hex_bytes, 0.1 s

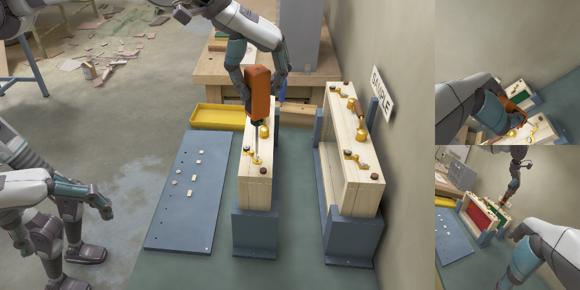R -282 437 359, 27 96 11, 90 -29 33, 119, tips 21 -14 152, 30 130 154, 6 130 155. L 59 337 617, 2 100 8, -100 2 8, 29, tips 43 -35 151, 27 -89 155, 6 -79 152. Base. Camera 783, -4 62 79, 100 6 0

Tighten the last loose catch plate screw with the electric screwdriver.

800800800800800800000800800800800800800800800800800800800800800800E0B800800800800800800800800800800800800
